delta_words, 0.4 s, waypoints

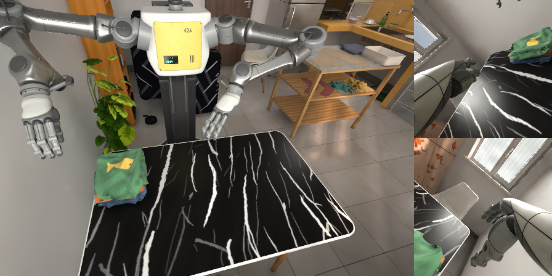R -420 418 411, 13 95 -28, 41 -31 -86, 89, tips 10 -2 134, 25 104 135, 7 104 135, -12 104 131. L 63 498 606, -9 98 -15, 47 18 86, 40, tips 30 -104 102, 29 -155 105, 4 -165 110, -19 -156 106. Base. Camera 1461, 3 67 74, 100 -4 0

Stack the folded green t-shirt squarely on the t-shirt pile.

done
